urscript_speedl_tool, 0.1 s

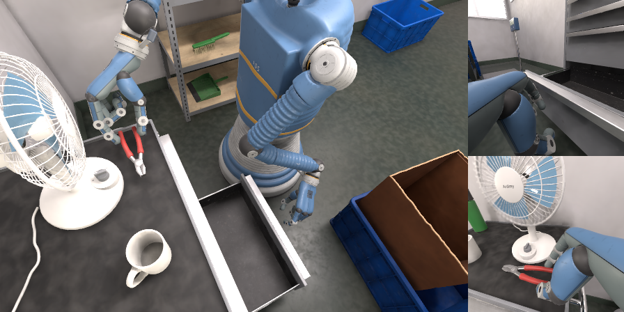R -290 599 460, 24 83 -50, -90 0 -44, 27, tips 27 40 198, 27 113 200, 11 72 101, -19 69 90. L 312 1313 469, -50 84 -23, -7 22 97, 35, tips 28 -33 185, 28 -117 187, 10 -70 119, -18 -64 106. Camera 1453, 3 84 54, 100 -3 0

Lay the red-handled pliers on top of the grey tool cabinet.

speedl(in_tool([-0.019, 0.003, 0.020, -0.03, -0.04, -0.02]), a=5) # right
rq_move(236) # right
set_thumb([0.000, 0.000, 0.000]) # right
set_index([0.000, 0.000, 0.000]) # right
set_middle([0.000, 0.000, 0.000]) # right
set_ring([0.000, 0.000, 0.000]) # right
speedl(in_tool([0.000, 0.000, 0.000, 0.00, 0.00, 0.00]), a=5) # left
rq_move(197) # left
set_thumb([0.000, 0.000, 0.000]) # left
set_index([0.000, 0.000, 0.000]) # left
set_middle([0.000, 0.000, 0.000]) # left
set_ring([0.000, 0.000, 0.000]) # left
